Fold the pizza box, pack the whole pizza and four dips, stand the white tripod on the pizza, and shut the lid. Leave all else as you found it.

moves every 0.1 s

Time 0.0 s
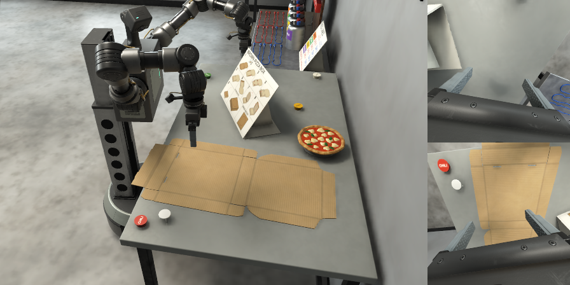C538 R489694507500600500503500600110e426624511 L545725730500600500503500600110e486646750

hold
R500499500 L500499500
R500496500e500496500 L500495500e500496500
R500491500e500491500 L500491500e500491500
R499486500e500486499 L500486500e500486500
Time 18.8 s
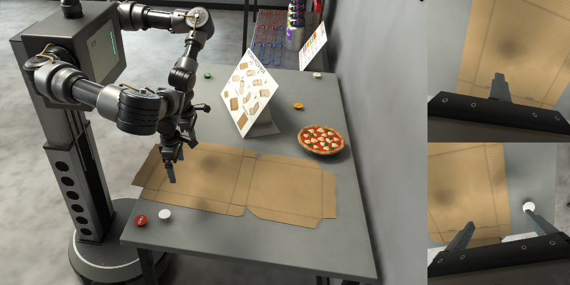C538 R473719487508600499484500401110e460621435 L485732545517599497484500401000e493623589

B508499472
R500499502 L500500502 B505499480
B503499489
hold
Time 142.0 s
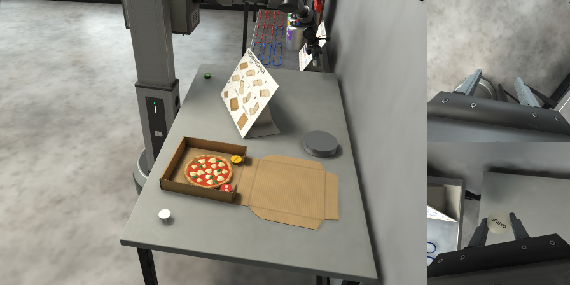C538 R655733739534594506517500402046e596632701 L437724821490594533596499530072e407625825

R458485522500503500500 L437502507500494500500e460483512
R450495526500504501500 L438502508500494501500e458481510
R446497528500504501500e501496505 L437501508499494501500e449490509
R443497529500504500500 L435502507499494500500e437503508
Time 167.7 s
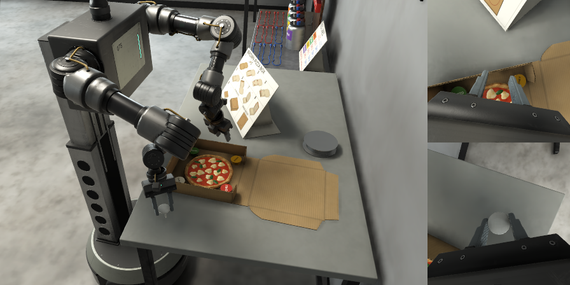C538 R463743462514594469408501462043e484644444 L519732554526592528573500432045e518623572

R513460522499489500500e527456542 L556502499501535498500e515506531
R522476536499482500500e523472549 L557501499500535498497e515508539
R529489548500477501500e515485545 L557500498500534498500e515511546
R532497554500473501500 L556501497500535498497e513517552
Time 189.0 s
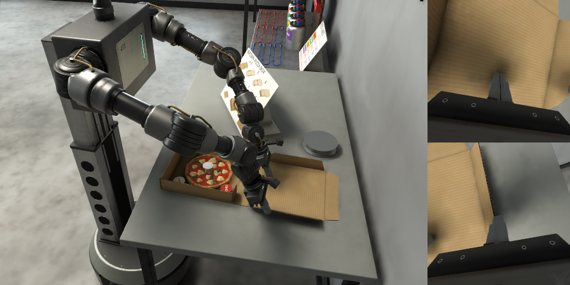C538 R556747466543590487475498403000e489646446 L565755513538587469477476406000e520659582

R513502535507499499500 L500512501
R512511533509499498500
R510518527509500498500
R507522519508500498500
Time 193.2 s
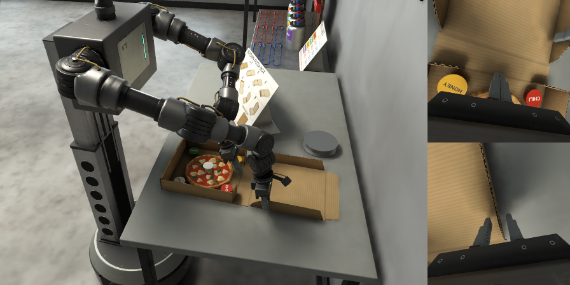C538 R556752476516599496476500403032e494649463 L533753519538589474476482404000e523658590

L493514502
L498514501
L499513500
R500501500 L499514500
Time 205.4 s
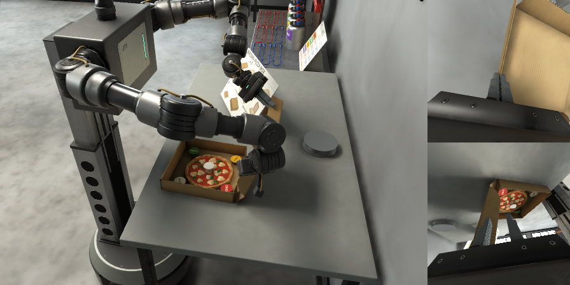C538 R535702468482579558403495477032e486625435 L557673524567546441451587512002e530612623

R499500500 L452487510503501511500
L461491510503501510500
L479497506
L494501502
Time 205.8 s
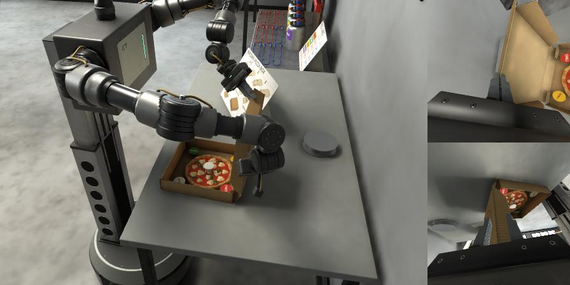C538 R534702468483579558403495477032e486625435 L542668527561554442442580514002e528599618

L500502500500500501500
L500502500
hold
R500500501
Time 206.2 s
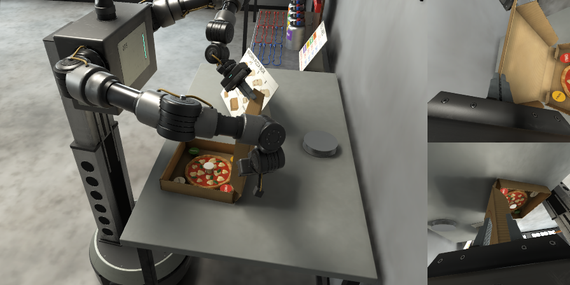C538 R535702468482579558403495477032e486625435 L542668527561554442442580514002e528599618

R501500511501499500500
R502500523503497501500
R500500527504496501500
R497499525505495501500
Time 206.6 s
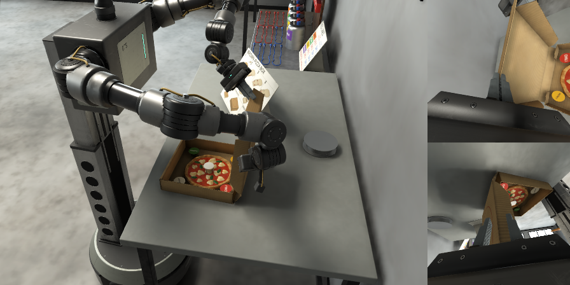C538 R535702476480577560404495474032e488626438 L542668527561554442442580514002e528599618

R496499515
R498500506502498501500 L499502500500500501538
R498500502501498500500 L500501500
R497500504502498500500 L500500499
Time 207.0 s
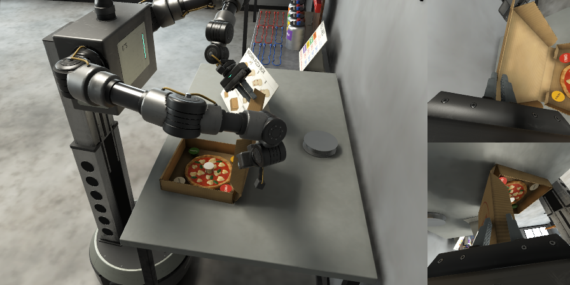C538 R534702480476575562405495470032e489626440 L542669527560554442442580514017e528599618

R496499504502498501500 L501499498
R496500504502498501500 L499497498501500501500
R497500504502498500500 L491491502501501506500
R498500505502498500500 L481485509502501512460
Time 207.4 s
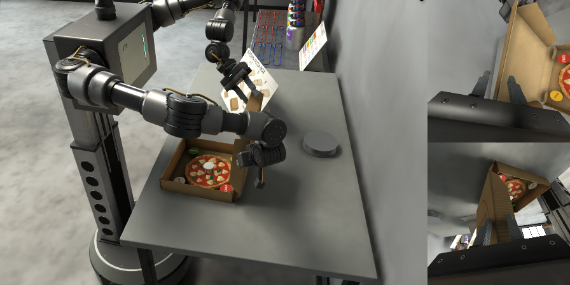C538 R533702481474573564406496467032e489627440 L541667527558557442439578515040e527596617

L477487523500502516500
L477494536497503518500
L480503545494504519500
L484512548492505519500e483535587
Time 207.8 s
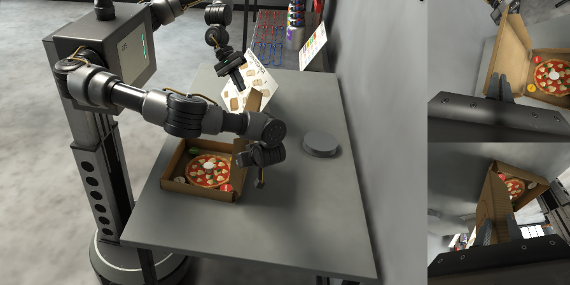C538 R532702482474572564406496466032e489627441 L532664539541567438423561516000e523595638

L490524544491506521500
R498500501 L494534538490507522500
R494502501499500498500 L498540532490507522500
R490503502499500495500 L500543528490506521500
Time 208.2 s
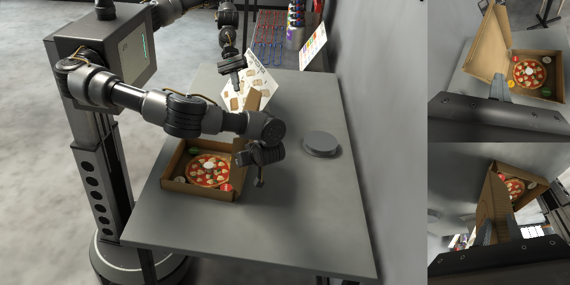C538 R531702483474573563406496466033e488627439 L529677556514566426409538516000e513616667

R485504503498500492500 L500544520490506519500
R481505503497500489500 L500545513491505518500e496531506
R480507504497500488500 L500545505493505517500
R480508504497500488500 L500544498494504515500
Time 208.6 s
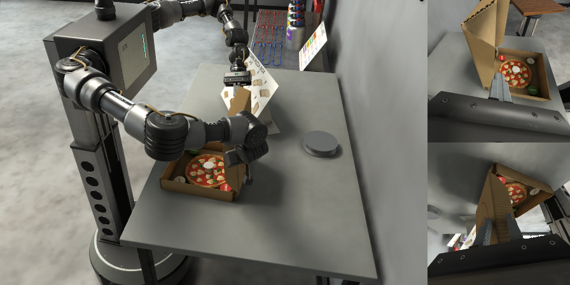C538 R524704484485578561406509466032e477632423 L529695562492557418403515520000e510629671

R480509505497500487500 L499545494494504514500
R480509505497500487500 L498544494494503512500
R480508506497500487500 L491530491496502508500
R478509506497500487500 L481517489
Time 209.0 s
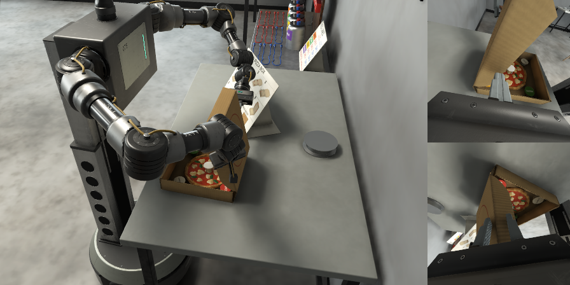C538 R517708486500582557410525465032e466637413 L527712559478547415403500524000e514642664

R478508506497500487500 L476509489
R478508505496500486500 L476509493
R480510505496499485500 L480510497
R482512505496499484500e478511489 L483513501
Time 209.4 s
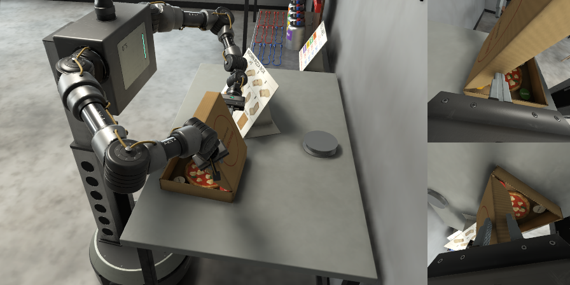C538 R508712488518583553417541463032e456641406 L518716556478547415403500524000e513646664

R483514505496500484500e478515491 L484515503
R483515505496500483500e477519493 L485517504
R483517505496500482500e474524494 L485518503
R485518505496500482500 L488516504
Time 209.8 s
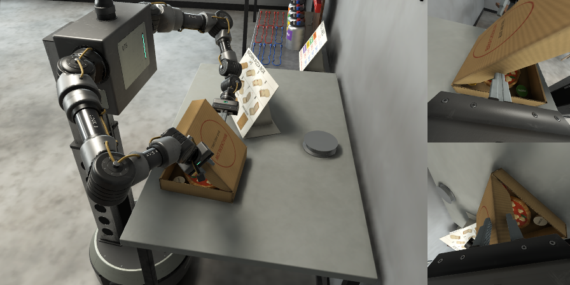C538 R501718490539579548429558460032e446648403 L512723557478547415403500524000e511651665

R489514503497499487500 L496498508502500500500
R493509502498499492500 L507476512504500500500
R496506501498500495500 L517466503510501501500e512463498
R497506501499500496500 L523468490516502502500
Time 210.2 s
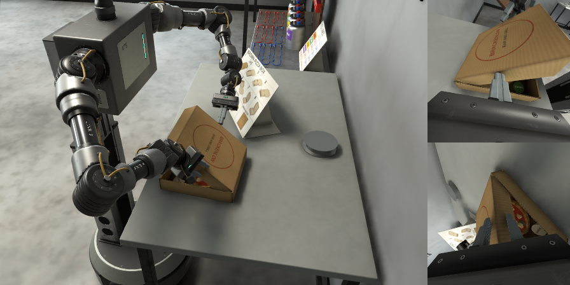C538 R497722491550574545438566458033e438656402 L513717560478553418403497525000e512643667

R499504500500500497500 L521476476520503502500
R500502499 L516485466521503502500
L507494459520503502500
L501501455519502501500
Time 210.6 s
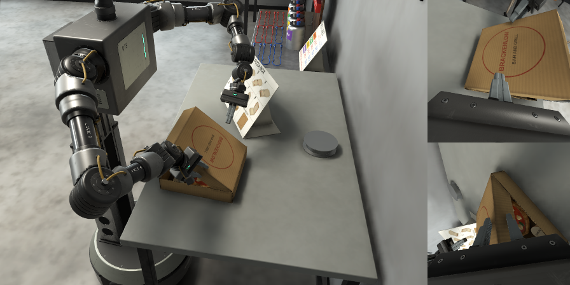C538 R497723491552573545440568458032e436657402 L520710547472573437404486526000e525631646

L496505454518502501500
L493507454517502501500
L488509456513501501500
L484512459510501500500
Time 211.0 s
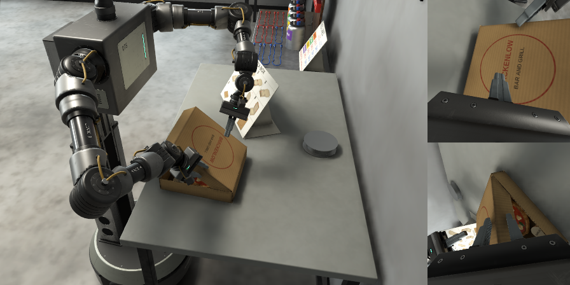C538 R497723491552573545440568458032e436657402 L518713528469584456406478525000e532627615

L481514461507501500500e498505443
L481514464506501500500e494506449
L484514477e495507467
R499500499 L489513492
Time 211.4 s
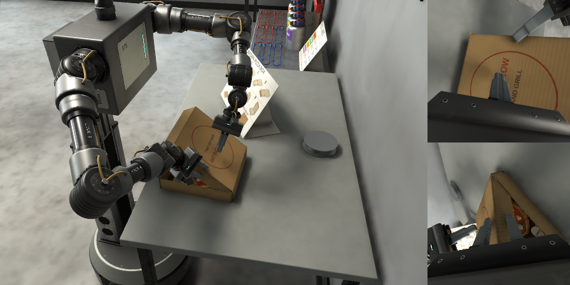C538 R497723491552573545440568458032e436657402 L510719514468588464406476524000e530629595

R498498490499499500500 L493511502
R496496481499498499467 L493510504500500500500
R488496479497493495500 L493508502
R479499484494487491500 L494507501
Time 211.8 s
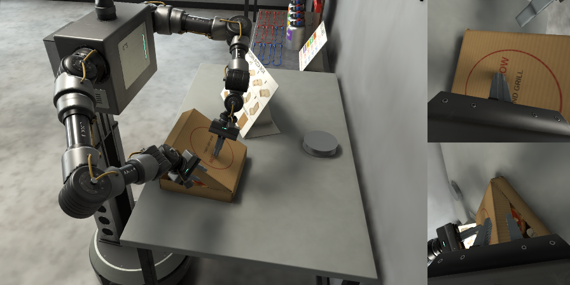C538 R495722485552573545444569454025e429654398 L507724515468588465406476524000e530632594

R471502491491480486500 L496505500
R465503498489474482500 L497503501
R461503502488472479500 L499502501
R461504502487471479500 L499502501
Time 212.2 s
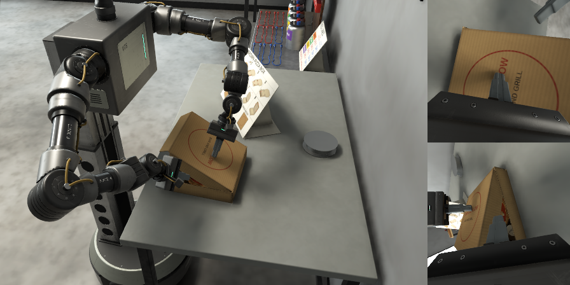C538 R481723483552567553481569430000e414653395 L506725515468588465406476524000e530634594

R462504503487471479500
R465505505487471479500 L499501501
R468506509487470479500 L499501501
R471506513487470479500e494499500 L499502501
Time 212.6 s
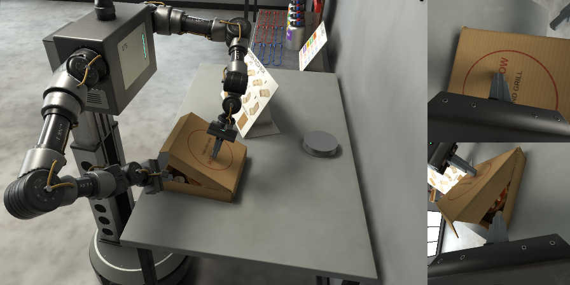C538 R466725485547563562532553421000e404651394 L506725515468588465406476524000e530634595

R473506515488471479500 L499502501
R475506515488471480500
R474506515487471480500 L499502500
R474506515487471479500
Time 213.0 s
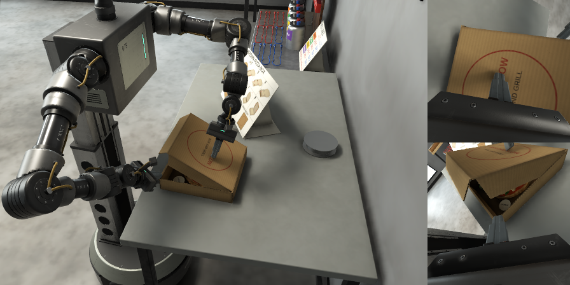C538 R455727491538562569574524438000e403652395 L506726515468588465406476524000e530634594

R474507515487471479500 L499501500
R475507514488472480500 L499501500
R484504509492481487500
R494501503
